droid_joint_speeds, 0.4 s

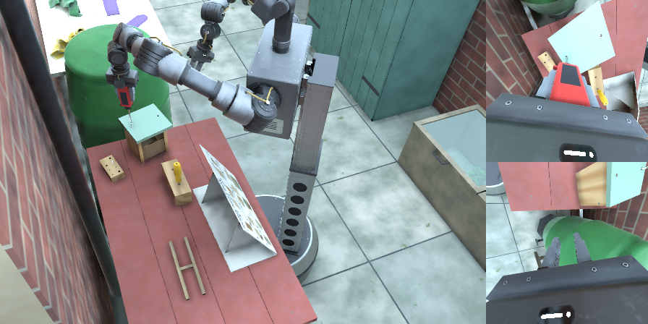R joints 91 51 -94 135 -63 -18 30, 452 -196 260, 32 37 -87, 56 67 48, 27. L joints 117 5 -126 72 -65 36 -108, 617 125 352, 1 -1 -100, -100 -9 -1, 42. Torso joints 838. Base. Camera -110 1382 1576, 13 -65 -75, -97 -23 4

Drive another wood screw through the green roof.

[0.00, 0.00, 0.00, 0.00, 0.00, 0.00, 0.00, 0.76, -0.01, 0.00, 0.00, 0.00, 0.00, -0.01, 0.01, 0.71, 0.000, 0.000, 0.000, 0.000]
